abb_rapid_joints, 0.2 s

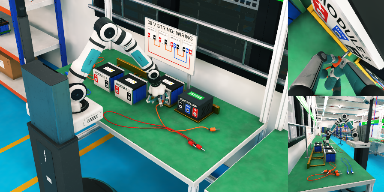R joints 19 27 117 17 20 61, 576 -147 51, 30 0 -95, -8 -100 -3, 22, tips 0 -4 140, -20 7 93, 10 24 148, -12 24 149, -26 -8 108. Torso joints 632. Base. Camera -927 -1485 1394, 60 59 -54, 70 -71 1
MoveAbsJ [18.7,27.0,117.2,17.0,20.1,60.7], vmax, fine, tool0;
g_MoveTo 21.9;
Set_thumb [0.0,-3.7,140.2];
Set_index [-20.2,6.5,92.8];
Set_middle [9.9,23.9,147.6];
Set_ring [-12.5,24.3,149.2];
Set_little [-25.6,-8.1,108.4];
Set_torso [632.4];
Set_base [0.0,0.0,0.0];

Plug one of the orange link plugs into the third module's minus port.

MoveAbsJ [18.4,27.3,116.5,16.5,20.3,61.5], vmax, fine, tool0;
g_MoveTo 6.5;
Set_thumb [0.0,16.6,122.4];
Set_index [-20.3,6.6,92.8];
Set_middle [2.3,3.3,136.9];
Set_ring [-3.1,3.5,138.1];
Set_little [-26.3,-8.1,108.7];
Set_base [-0.2,0.1,0.0];
